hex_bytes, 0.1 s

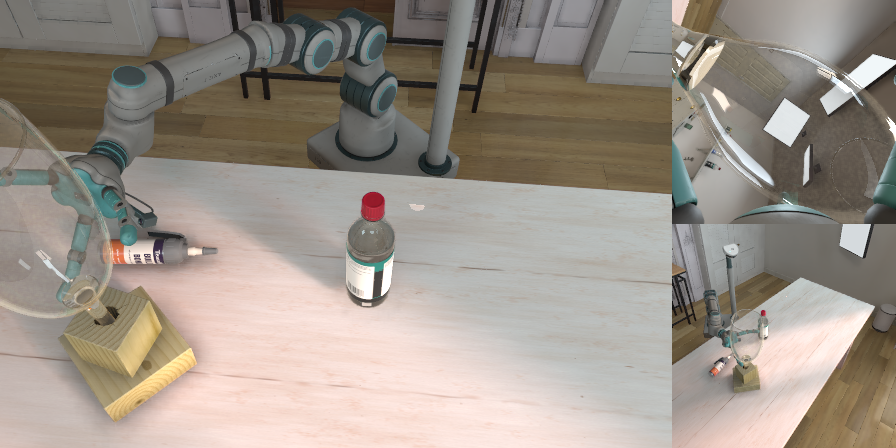R -408 694 505, -19 -7 -98, 21 -98 3, 184, tips 0 -133 159, 116 67 161, -116 67 161. Camera 1063, 0 78 62, 100 1 0

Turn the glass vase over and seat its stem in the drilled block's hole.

8038007CD800800800000800800800800800800800800800
